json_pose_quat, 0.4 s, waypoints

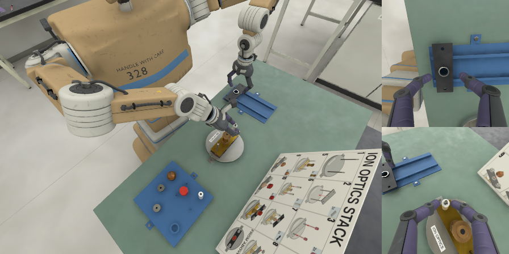R 430 127 87, 26 60 -75, 92 -39 1, 20, tips 0 -19 146, 0 18 147. L 281 315 55, 0 0 -100, 99 14 0, 55, tips 0 36 146, 0 -35 146. Base. Camera 621 -205 663, -44 30 -85, 63 78 -5
{"right": {"position": [0.430, 0.127, 0.087], "rotation": [0.190, -0.781, -0.517, -0.294], "gripper": 0.020, "thumb": [0.000, -0.019, 0.146], "index": [0.000, 0.018, 0.147]}, "left": {"position": [0.281, 0.315, 0.055], "rotation": [0.001, -0.655, -0.756, 0.002], "gripper": 0.055, "thumb": [0.000, 0.036, 0.146], "index": [0.000, -0.035, 0.146]}, "base": [0.000, 0.000, 0.000]}

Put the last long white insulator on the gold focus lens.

{"right": {"position": [0.430, 0.106, 0.125], "rotation": [0.174, -0.806, -0.481, -0.298], "gripper": 0.025, "thumb": [0.000, -0.022, 0.146], "index": [0.000, 0.020, 0.147]}, "left": {"rotation": [0.002, -0.655, -0.756, 0.001], "gripper": 0.054}}
